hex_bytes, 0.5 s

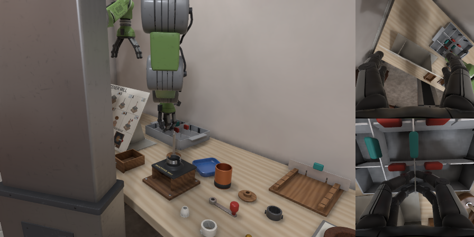R -47 413 1146, 1 100 0, 67 -1 -74, 0, tips 18 -5 145, 18 7 145, -18 7 145, -18 -5 146. L -275 59 1314, 0 100 0, 97 0 -24, 126, tips 18 74 147, 18 -74 147, -18 -74 147, -18 74 147. Base. Camera 475, 1 30 95, 100 -2 0

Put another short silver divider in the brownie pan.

8007FB8A1800800800FFF800800800800800800800800800800800800800800800800800800000800800800800800800800800800800800800800800800
